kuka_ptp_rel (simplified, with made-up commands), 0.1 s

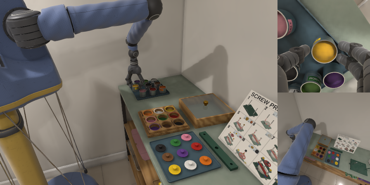R joints 96 15 -126 95 -55 3 58, 743 -22 50, -1 0 -100, -35 94 1, 57, tips 0 -41 177, 15 39 178, -15 39 178. Torso joints 862. Camera -100 -1161 749, 53 70 -47, 77 -63 -6

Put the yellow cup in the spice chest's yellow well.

GRIP(48.2)
SET_thumb({thumb_x 0.0, thumb_y 3.0, thumb_z -0.5})
SET_index({index_x 0.0, index_y -2.6, index_z 0.0})
SET_middle({middle_x 0.0, middle_y -2.7, middle_z 0.0})
